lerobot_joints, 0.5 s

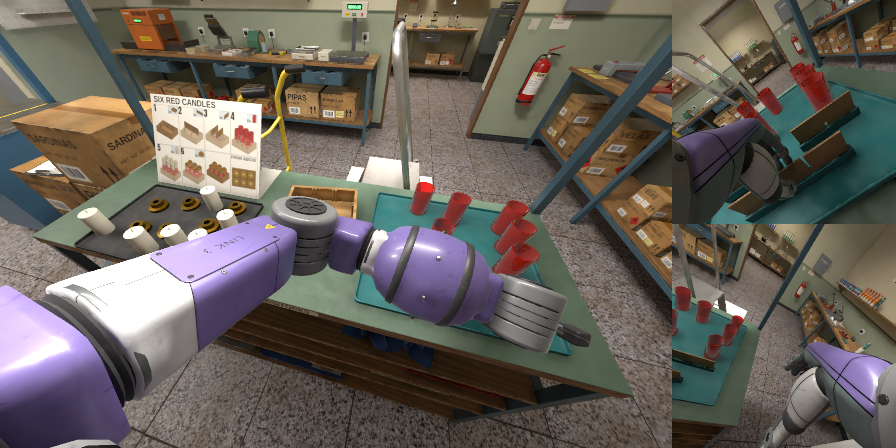R joints 125 105 -77 124 -98 84 -147, 351 -447 308, 0 0 -100, 97 -26 0, 96, tips 15 -12 123, 21 106 124, 4 106 125, -13 107 122. L joints 87 -4 -94 93 25 -97 99, 440 -152 58, 9 1 -100, -99 -6 -9, 20, tips 15 -29 124, 24 -64 125, 6 -64 125, -10 -40 66. Torso joints 476. Base. Camera 140 26 507, 66 23 -72, 32 -95 0
{"right_j1.pos": 125.5, "right_j2.pos": 105.4, "right_j3.pos": -77.3, "right_j4.pos": 124.3, "right_j5.pos": -98.4, "right_j6.pos": 83.8, "right_j7.pos": -147.3, "right_grip.pos": 100, "right_thumb_x.pos": 15.0, "right_thumb_y.pos": -12.0, "right_thumb_z.pos": 123.1, "right_index_x.pos": 21.1, "right_index_y.pos": 105.6, "right_index_z.pos": 124.2, "right_middle_x.pos": 4.0, "right_middle_y.pos": 106.3, "right_middle_z.pos": 125.3, "right_ring_x.pos": -12.5, "right_ring_y.pos": 106.7, "right_ring_z.pos": 121.6, "left_j1.pos": 86.9, "left_j2.pos": -3.5, "left_j3.pos": -94.1, "left_j4.pos": 93.4, "left_j5.pos": 25.2, "left_j6.pos": -96.8, "left_j7.pos": 99.2, "left_grip.pos": 21, "left_thumb_x.pos": 15.1, "left_thumb_y.pos": -29.4, "left_thumb_z.pos": 124.3, "left_index_x.pos": 23.8, "left_index_y.pos": -64.4, "left_index_z.pos": 125.2, "left_middle_x.pos": 6.0, "left_middle_y.pos": -64.0, "left_middle_z.pos": 125.0, "left_ring_x.pos": -10.0, "left_ring_y.pos": -40.1, "left_ring_z.pos": 66.4, "t1.pos": 476.0, "forward.pos": 0.0, "left.pos": 0.0, "turn_left.pos": 0.0}

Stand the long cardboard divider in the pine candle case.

{"right_j1.pos": 125.5, "right_j2.pos": 105.3, "right_j3.pos": -77.3, "right_j4.pos": 124.3, "right_j5.pos": -98.4, "right_j6.pos": 83.8, "right_j7.pos": -147.3, "right_grip.pos": 100, "right_thumb_x.pos": 14.9, "right_thumb_y.pos": -12.0, "right_thumb_z.pos": 123.1, "right_index_x.pos": 21.1, "right_index_y.pos": 105.6, "right_index_z.pos": 124.3, "right_middle_x.pos": 3.9, "right_middle_y.pos": 106.3, "right_middle_z.pos": 125.3, "right_ring_x.pos": -12.6, "right_ring_y.pos": 106.7, "right_ring_z.pos": 121.6, "left_j1.pos": 86.8, "left_j2.pos": -3.6, "left_j3.pos": -94.2, "left_j4.pos": 93.3, "left_j5.pos": 25.1, "left_j6.pos": -96.7, "left_j7.pos": 99.3, "left_grip.pos": 12, "left_thumb_x.pos": 15.1, "left_thumb_y.pos": -34.4, "left_thumb_z.pos": 124.3, "left_index_x.pos": 23.8, "left_index_y.pos": -60.4, "left_index_z.pos": 125.2, "left_middle_x.pos": 6.0, "left_middle_y.pos": -60.0, "left_middle_z.pos": 125.0, "left_ring_x.pos": -10.0, "left_ring_y.pos": -40.0, "left_ring_z.pos": 66.5, "t1.pos": 476.0, "forward.pos": 0.0, "left.pos": 0.0, "turn_left.pos": 0.0}
